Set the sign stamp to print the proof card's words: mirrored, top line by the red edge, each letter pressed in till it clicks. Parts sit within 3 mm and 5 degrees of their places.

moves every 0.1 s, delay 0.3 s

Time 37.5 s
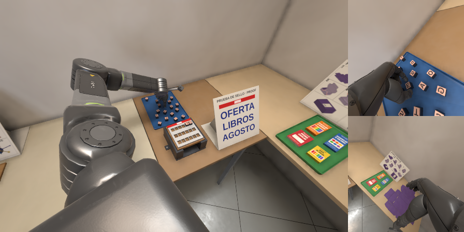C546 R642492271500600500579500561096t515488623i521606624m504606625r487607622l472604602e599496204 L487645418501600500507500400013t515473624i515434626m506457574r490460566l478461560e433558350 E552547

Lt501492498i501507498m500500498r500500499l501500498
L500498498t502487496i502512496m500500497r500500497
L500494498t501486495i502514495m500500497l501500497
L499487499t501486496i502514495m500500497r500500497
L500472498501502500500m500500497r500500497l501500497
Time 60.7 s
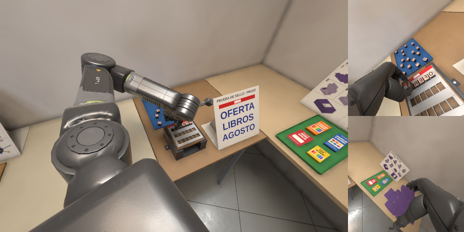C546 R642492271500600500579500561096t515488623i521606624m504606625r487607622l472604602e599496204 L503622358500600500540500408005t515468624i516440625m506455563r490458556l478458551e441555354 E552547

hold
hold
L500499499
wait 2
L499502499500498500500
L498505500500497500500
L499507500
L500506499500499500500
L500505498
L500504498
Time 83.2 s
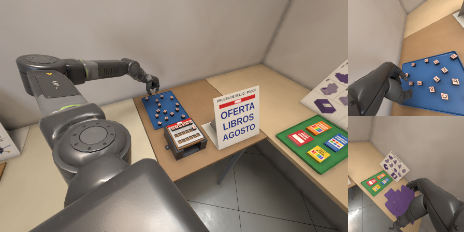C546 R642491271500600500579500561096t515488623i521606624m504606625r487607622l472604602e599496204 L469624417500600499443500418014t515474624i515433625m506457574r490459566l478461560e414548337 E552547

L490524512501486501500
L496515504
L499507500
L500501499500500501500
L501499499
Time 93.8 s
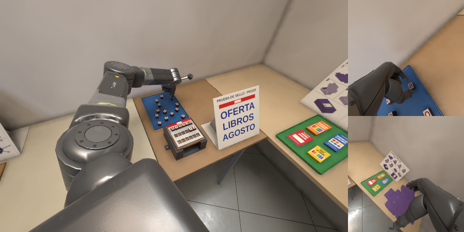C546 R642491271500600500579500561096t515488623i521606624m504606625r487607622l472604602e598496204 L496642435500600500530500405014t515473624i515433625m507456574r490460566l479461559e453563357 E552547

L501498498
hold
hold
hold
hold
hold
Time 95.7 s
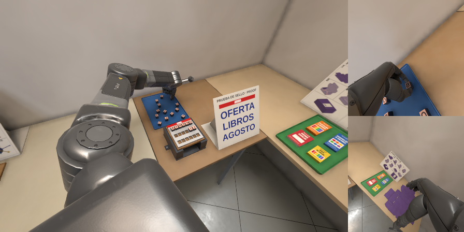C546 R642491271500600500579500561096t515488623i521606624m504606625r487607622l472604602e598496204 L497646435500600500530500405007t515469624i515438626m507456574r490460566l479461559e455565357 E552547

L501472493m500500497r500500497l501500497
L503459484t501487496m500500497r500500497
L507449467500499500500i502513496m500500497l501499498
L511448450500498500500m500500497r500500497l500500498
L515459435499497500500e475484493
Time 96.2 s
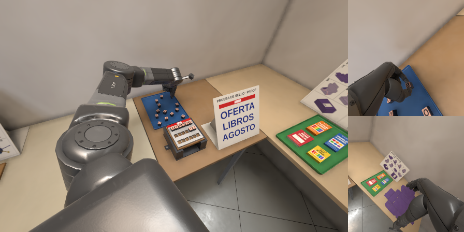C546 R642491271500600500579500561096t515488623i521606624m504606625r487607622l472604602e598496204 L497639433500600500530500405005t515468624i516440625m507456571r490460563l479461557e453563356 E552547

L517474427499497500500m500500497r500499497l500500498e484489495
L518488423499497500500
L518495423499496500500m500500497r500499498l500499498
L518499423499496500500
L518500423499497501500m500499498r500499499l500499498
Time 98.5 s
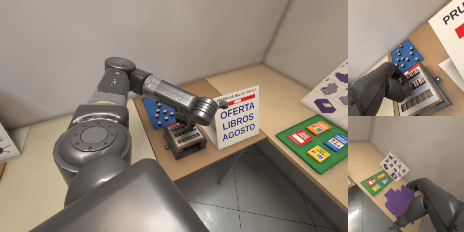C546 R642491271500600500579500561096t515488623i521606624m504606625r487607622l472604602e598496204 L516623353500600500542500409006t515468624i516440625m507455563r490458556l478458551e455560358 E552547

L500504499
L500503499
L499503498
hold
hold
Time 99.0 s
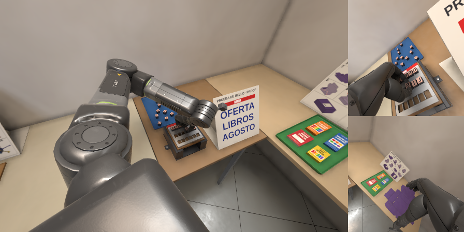C546 R642491271500600500579500561096t515488623i521606624m504606625r487607622l472604602e598496204 L516626353500600500544500410006t515468624i516440625m507455563r490458556l478458551e456561358 E552547

hold
L500502499t502481493i503519492r500499500
L500506499t503479493i504520492
L500508499t503478492i504521491
L499509499i504522491
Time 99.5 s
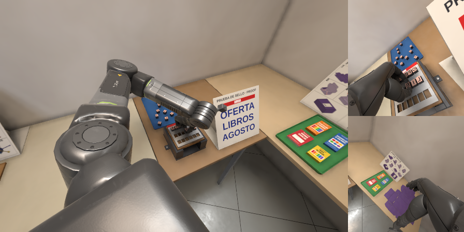C546 R642491271500600500579500561096t515488623i521606624m504606625r487607622l472604602e598496204 L515627353500600500544500410005t515468624i516440625m507455563r490458556l478458551e456562358 E552547

L500509499
Lt502478492i503523490
hold
hold
L499504499t501489497i501512496
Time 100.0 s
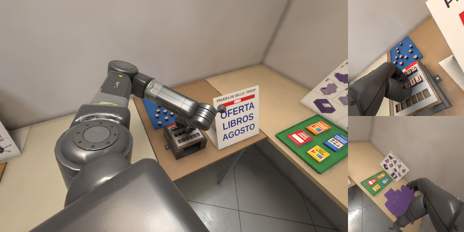C546 R642491271500600500579500561096t515488623i521606624m504606625r487607622l472604602e599496205 L516629354500600501544501410004t516467623i517441625m507455563r490457556l478458550e456563358 E552547

L499501499t501500500i501500500
L499500499t500501500i500499500
L499499499t500501500i500499500
L499498499t500501500i500499500
L500497499t500502500i500498500
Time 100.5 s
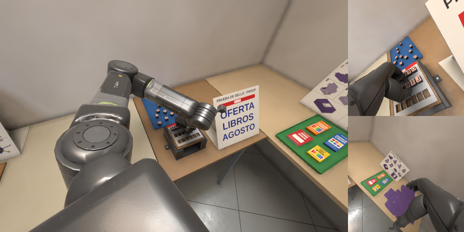C546 R642491271500600500579500561096t515488623i521606624m504606625r487607622l472604602e598496205 L516628353500600500544500410007t515469624i516439625m507455563r490457556l478458550e456562358 E552547

L500491499
L499485499
L497480503i500497500m500501504r500502503l501502503
L495479509500501500500i499497500m500502507r500501503l500501503
L490485522500503500500t500501500m499502507r500502506l501502505
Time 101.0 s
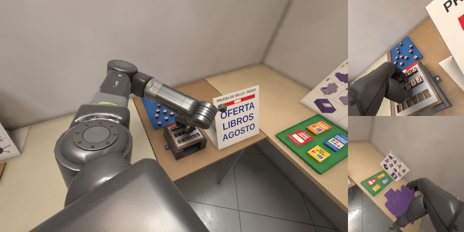C546 R642491271500600500579500561096t515488623i521606624m504606625r487607622l472604602e598496204 L516626353500600500544500410010t515471624i516437625m507455563r490457556l478458550e456562358 E552547

L484493537500505500500m499500506r500500504l500501503
L477498552501507500500r500500502l501502503
L473498561501509499500m500500502r500500502l501501503
L470498566500509499500m500500502r500500502
L470499567500509500500r500500502
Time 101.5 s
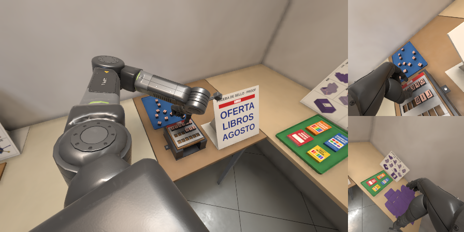C546 R642491271500600500579500561096t515488623i521606624m504606625r487607622l472604602e598496205 L511620365499600499540500408012t515472624i515434625m506457572r490459562l478461556e447558356 E552547

L471501568501510500500r500500502l500500501
L472504567501510500500
L471513567501510499500r500501501l500499501
L471523566501509499500r500501501
L472531564501509500500e515505509
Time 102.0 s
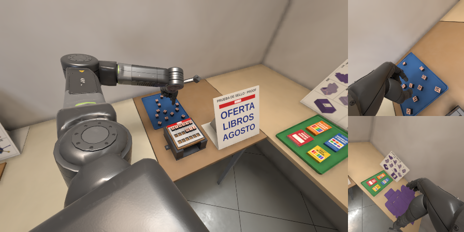C546 R642491271500600500579500561096t515488623i521606624m504606625r487607622l472604602e598496204 L497621399500600499524499403012t515472624i515434625m506457574r490459565l479462559e430553349 E552547

L475535559501508500500
L481532547502506500500
L487529531502504500500
L494519516
L498510505501501499500
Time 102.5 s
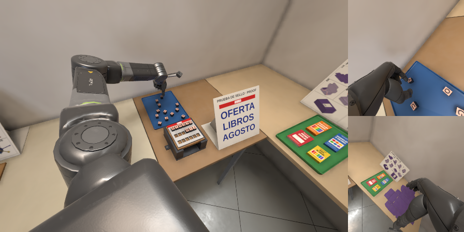C546 R642491271500600500579500561096t515488623i521606624m504606625r487607622l472604602e599496204 L484633429500600499510499400012t515472624i515434625m506457574r490460566l479461559e435555351 E552547

L499503500
hold
hold
hold
hold
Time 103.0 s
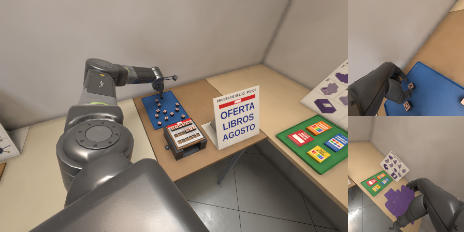C546 R642491271500600500579500561096t515488623i521606624m504606625r487607622l472604602e599496204 L480642438501600500506500400012t515472624i515434625m506457574r490460566l479461559e441559353 E552547

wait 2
L501501498500501501500
L501504497
L501507498
L500507499t500499501i500503500
L500504499t500497501i500505500
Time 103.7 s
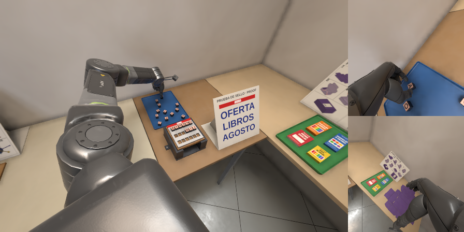C546 R642491271500600500579500561096t515488623i521606624m504606625r487607622l472604602e599496204 L480642438500600500505500400012t515472624i515434625m506457574r490460566l479461559e441560353 E552547

L500501498t500496500i500505500
L500500498t500495500i500505500
Lt500495500i500504500
Lt500498499
L500497499t500494498i501508497m500500498r500500499l500500499
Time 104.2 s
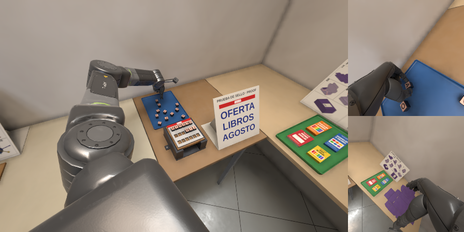C546 R642492271500600500579500561096t515488623i521606624m504606625r487607622l472604602e599496204 L480646437500600500505500400009t515471625i515437626m506457574r490460566l479461559e443561354 E552547

L500494499t501489496i502513495m500500497r500500497l501500497
L500487499t501487496i502513495m500500497
L500472498500501500500t501486496i502513496m500500497r500500497l501499497
L500456497500503500500m500500497r500500497
L502446493500507500500m500500497l500500498
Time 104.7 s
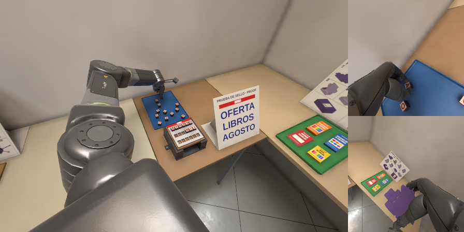C546 R642491271500600500579500561096t515488623i521606624m504606625r487607622l472604602e599496204 L481646437500600500505500400004t515468624i516441625m506457573r490460565l478461559e442561354 E552547

L504444490500511500500m500500497r500500497l500500498
L507453485500518500500
L510464481500525500500t502486496i502513495m500500497r500499497l500499498
L513475474499534500500
L515482470499540500500m500500497r500499498l500499498
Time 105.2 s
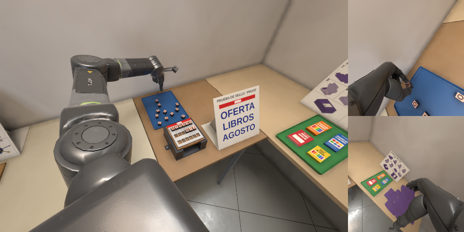C546 R642491271500600500579500561096t515488623i521606624m504606625r487607622l472604602e599496204 L481625436499600500496500400003t515467624i516441626m506456568r490460560l479460554e433554351 E552547

L517485467500545500500
L519486465500548499500
L520488463500550499500m500499498r499499499
L521489462499552499500
L521491461499553500500
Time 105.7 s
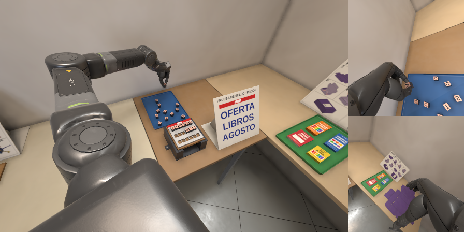C546 R642491271500600500579500561096t515488623i521606624m504606625r487607622l472604602e599496204 L488612423499600500440499420003t515467624i516441625m506456564r490459557l478459552e424551345 E552547

L522492461499554500500
L522494461500554500500
L522496460499554500500e528502517
L521498460499553500500e532502518
L521499461499553500500e535501517
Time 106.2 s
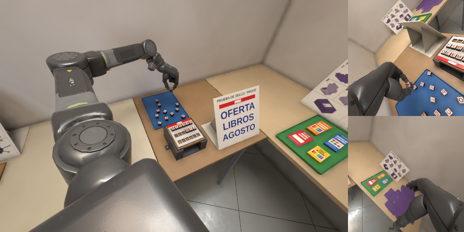C546 R642491271500600500579500561096t515488623i521606624m504606625r487607622l472604602e599496204 L498607404499600501400499498004t515467624i516441625m506455562r490458556l478459551e426551347 E552547

L521503461499553501500
L521503461499553501500
L521506460500554501500
L521507460500554501500
L520509460500552501500e539503508
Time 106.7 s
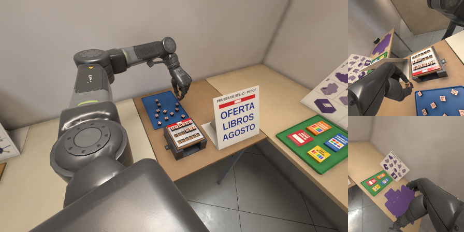C546 R642492271500600500579500561096t515488623i521606624m504606625r487607622l472604602e599496204 L509607385501600501439500579004t515467624i516441625m506455562r490458556l478459551e441552354 E552547

L520510460499552501500e539501506
L519511463500550500500
L519512465500548500500
L516512468500544500500e535500501
L514511471500538500500e532494500
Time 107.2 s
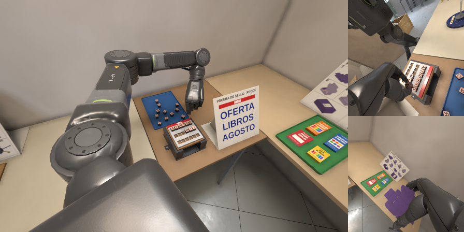C546 R642492271500600500579500561096t515488623i521606624m504606625r487607622l472604602e598496204 L519611366500600500528500596004t515467624i516441625m506455562r490458556l478459551e460554359 E552547

L511509478500529500500e525492499
L509509483500522500500e520493499
Re500500501 L505510489500514500500e515497499
L503510493500508500500
L501506496
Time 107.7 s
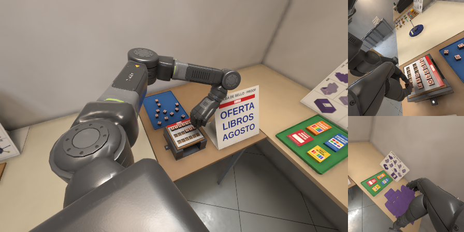C546 R641492271500600500579500561096t515488623i521606624m504606625r487607622l472604602e598496204 L527617351500600500584500554004t515467624i516441625m506455562r490458556l478459551e476553359 E552547

L500505498500501500500
hold
hold
L499499499
hold
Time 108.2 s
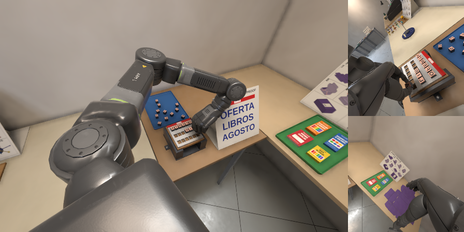C546 R641492271500600500579500561096t515488623i521606624m504606625r487607622l472604602e598496204 L528622348500600500591500541004t515467624i516441625m506455562r490458556l478459551e480553359 E552547

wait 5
L499499499500499500500
L498500500500497500500
L498502500
L499505499
L499506499
L500506499
L500505499
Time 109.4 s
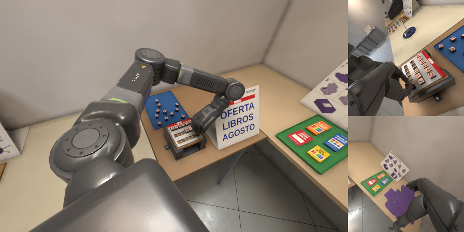C546 R641492271500600500579500561096t515488623i521606624m504606625r487607622l472604602e598496204 L528623348500600500590500543004t515467624i516441625m506455562r490458556l478459551e479554359 E552547

L500504498
L499503499
L499503499
hold
hold
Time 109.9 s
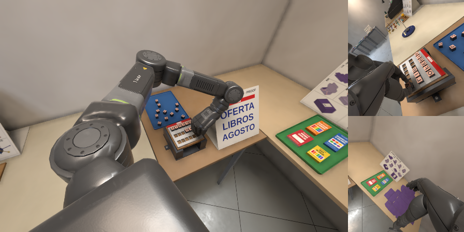C546 R641492271500600500579500561096t515488623i521606624m504606625r487607622l472604602e598496204 L528626348500600500590500543004t515467624i516441625m506455562r490458556l478459551e480555359 E552547

L500499499
hold
hold
L499503499t503484495i503515495r500499499
L499506499t503484494i503515494
L499508499
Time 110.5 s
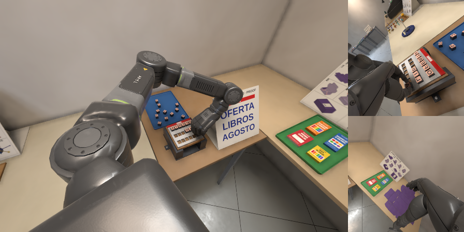C546 R641492271500600500579500561096t515488623i521606624m504606625r487607622l472604602e598496204 L528627348500600500590500543004t515467624i516441625m506455562r490458556l478459551e480556359 E552547

L500509499
Lt502481493i502519492
L499507499t502475490i504526488
Lt503472488i506529486
L499507499t503471488i506530486
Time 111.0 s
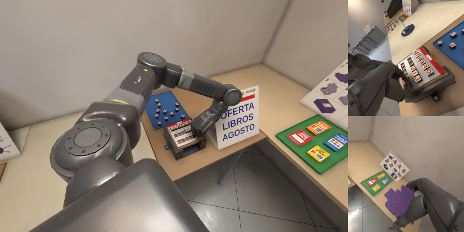C546 R641492271500600500579500561096t515488623i521606624m504606625r487607622l472604602e598496204 L528629348500600500590500543003t516466624i517441625m506455562r490457556l478459551e481557359 E552547

Li506529486
L499505499t502485495i503516494
L499502499t500501500i500501500
L499499499i500499500
L499498499t500501500i500499500
L499497499t500501500i500498500
Lt500501500
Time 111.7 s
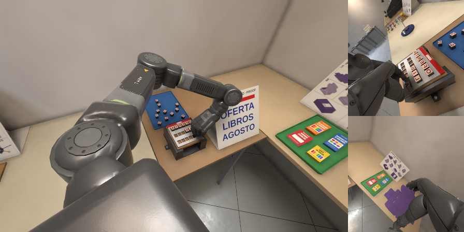C546 R642492271500600500579500561096t515488623i521606624m504606625r487607622l472604602e598496205 L528629349500600500590500543003t515466623i516441625m506455562r490457556l478459551e481557359 E552547

L499494498i499499499
L500488498t500501500
L499480500500498500500t501503500i500498500e498489501
L498473504500494500500t500503500i500497501m500500502r500501502l500500502
L496470511500485500500t500503500i500497500m500500504r500501504
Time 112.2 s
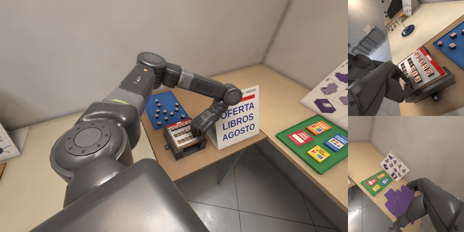C546 R641492271500600500579500561096t515488623i521606624m504606625r487607622l472604602e598496204 L528628348500600500590500543007t515469624i516438625m506455562r490457556l478459551e480557359 E552547

L493470520500472500500i500497500m500501508l501502505
L489472529500460500500t500502500m500501505r500501506l500501503
L487475536500452500500t500501501m500500502l501503504e471493501
L487482539500448500500m500500502r500501505l501501503e472495500
L486492539500447500500r500500502e472499499
